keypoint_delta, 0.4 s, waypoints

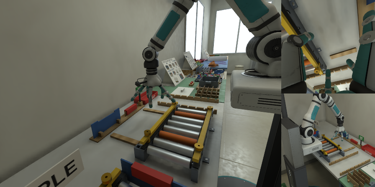R 51 286 730, 1 100 2, 28 -2 96, 123, tips 0 -72 147, 112 -37 129, 40 55 147, -40 55 147, -113 -37 129. Base. Camera 421, -2 31 95, 100 8 0

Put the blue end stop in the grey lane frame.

R452500488598498541405502461t500512500i500500500m489485500r510486500l500500500 B500500500
